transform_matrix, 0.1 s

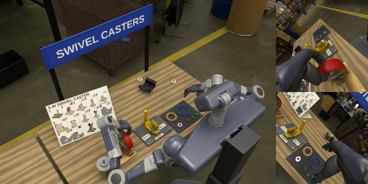R 338 -235 263, 0 0 -100, 97 26 0, 96, tips 15 -12 123, 21 106 124, 4 106 125, -13 107 122, -28 104 102. L 444 248 179, 0 0 -100, 0 100 0, 32, tips 15 -22 124, 24 -69 125, 7 -70 125, -10 -40 59, -21 -40 53. Base. Camera -302 730 1472, 55 -43 -72, -63 -78 -1
right matrix: -0.260 0.966 -0.003 0.338 0.966 0.260 0.002 -0.235 0.003 -0.002 -1.000 0.263; gripper: 0.096; thumb: 0.015 -0.012 0.123; index: 0.021 0.106 0.124; middle: 0.004 0.106 0.125; ring: -0.013 0.107 0.122; little: -0.028 0.104 0.102
left matrix: -1.000 0.005 0.000 0.444 0.005 1.000 0.001 0.248 0.000 0.001 -1.000 0.179; gripper: 0.032; thumb: 0.015 -0.022 0.124; index: 0.024 -0.069 0.125; middle: 0.007 -0.070 0.125; ring: -0.010 -0.040 0.059; little: -0.021 -0.040 0.053
base: 0.000 0.000 0.000

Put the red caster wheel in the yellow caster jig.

right matrix: -0.260 0.966 -0.004 0.338 0.966 0.260 0.003 -0.235 0.003 -0.003 -1.000 0.263
left matrix: -1.000 0.005 -0.001 0.444 0.005 1.000 0.001 0.247 0.001 0.001 -1.000 0.191; gripper: 0.017; thumb: 0.018 -0.055 0.112; index: 0.022 -0.052 0.120; middle: 0.006 -0.052 0.118; ring: -0.010 -0.041 0.057; little: -0.021 -0.041 0.052
